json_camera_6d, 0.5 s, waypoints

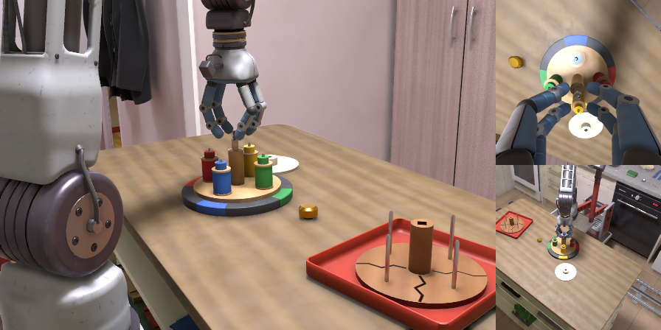R -26 -67 1029, 4 95 31, -89 -11 45, 24, tips 18 -20 146, 18 20 146, -18 20 146, -18 -20 146. Base. Camera 373, -4 -95 -30
{"arm": {"position": [-0.026, -0.067, 1.029], "rotation": [-0.462, 0.290, -0.838, -0.886, -0.109, 0.451], "gripper": 0.024, "thumb": [0.018, -0.020, 0.146], "index": [0.018, 0.020, 0.146], "middle": [-0.018, 0.020, 0.146], "ring": [-0.018, -0.020, 0.146]}, "base": [0.000, 0.000, 0.000]}

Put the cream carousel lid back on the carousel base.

{"arm": {"position": [-0.003, -0.125, 1.079], "rotation": [-0.462, 0.288, -0.839, -0.886, -0.109, 0.451], "gripper": 0.031, "thumb": [0.019, -0.023, 0.146], "index": [0.018, 0.023, 0.146], "middle": [-0.018, 0.023, 0.146], "ring": [-0.018, -0.024, 0.146]}, "base": [0.000, 0.000, 0.000]}
